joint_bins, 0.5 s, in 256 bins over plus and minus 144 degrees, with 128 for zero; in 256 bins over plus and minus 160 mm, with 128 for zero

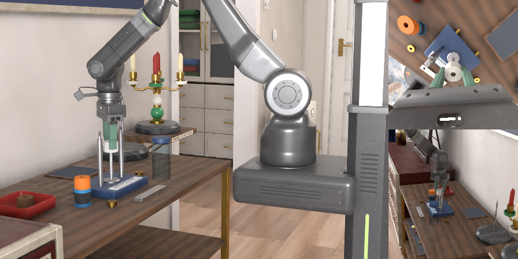R joints -11 46 86 0 47 -38, 592 37 138, 0 0 -100, 76 -65 0, 40. Torso joints 438. Base. Camera -297 1435 476, 40 -90 -18, -91 -41 0

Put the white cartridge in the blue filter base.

128 134 128 128 122 128 77 128 128 128 128
